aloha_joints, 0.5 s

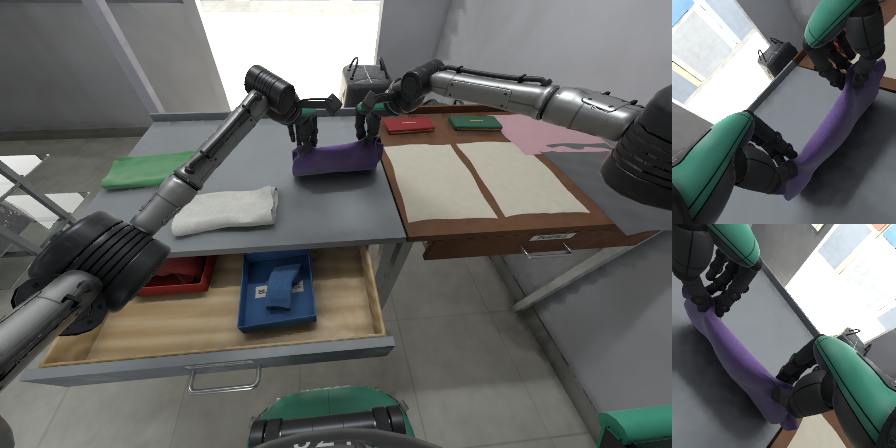R joints 102 33 -102 67 90 -38 9, 708 -134 920, 10 6 -99, 88 45 12, 3, tips 16 37 124, 18 55 126, 5 54 124, -13 49 121, -28 51 109. L joints 69 10 -46 69 30 -68 24, 691 9 922, 12 -4 -99, -95 29 -13, 1, tips 16 -35 125, 24 -51 126, 4 -52 126, -13 -47 122, -28 -49 109. Torso joints 222. Base. Head -5 42. Camera 148 -7 1266, 63 -6 -77, -9 -100 1
[1.205, 0.168, -0.807, 1.210, 0.519, -1.194, 0.413, 0.01, 0.016, -0.035, 0.125, 0.024, -0.051, 0.126, 0.004, -0.052, 0.126, -0.013, -0.047, 0.122, -0.028, -0.049, 0.109, 1.777, 0.581, -1.781, 1.166, 1.579, -0.664, 0.155, 0.03, 0.016, 0.037, 0.124, 0.018, 0.055, 0.126, 0.005, 0.054, 0.124, -0.013, 0.049, 0.121, -0.028, 0.051, 0.109, 0.222, 0.000, 0.000, 0.000, -0.087, 0.734]

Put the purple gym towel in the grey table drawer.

[1.186, 0.214, -0.792, 1.346, 0.540, -1.279, 0.427, 0.00, 0.018, -0.066, 0.111, 0.019, -0.036, 0.119, 0.005, -0.043, 0.121, -0.013, -0.047, 0.121, -0.028, -0.049, 0.109, 1.849, 0.659, -1.814, 1.333, 1.510, -0.694, 0.298, 0.00, 0.018, 0.065, 0.111, 0.019, 0.038, 0.119, 0.005, 0.048, 0.122, -0.013, 0.049, 0.121, -0.028, 0.051, 0.109, 0.222, 0.000, 0.000, 0.000, -0.088, 0.736]
